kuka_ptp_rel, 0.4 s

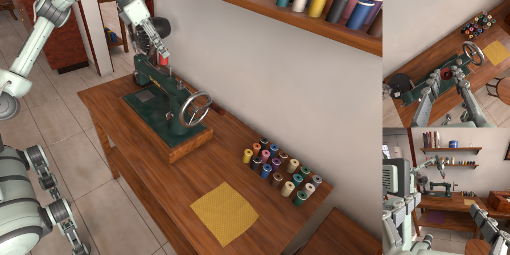R joints 66 39 -9 105 -48 80 -7, 422 -105 428, -12 99 -7, 97 10 -20, 116. L joints 37 133 -17 88 -77 96 45, 289 677 373, 21 45 -87, 91 -41 1, 28. Torso joints 231. Camera 848 309 682, -53 48 -70, 64 77 5

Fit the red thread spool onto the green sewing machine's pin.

L: PTP_REL {A1 -0.89, A2 -1.65, A3 -1.14, A4 -1.67, A5 -1.38, A6 -1.72, A7 -0.99}
L: GRIP(0.0)
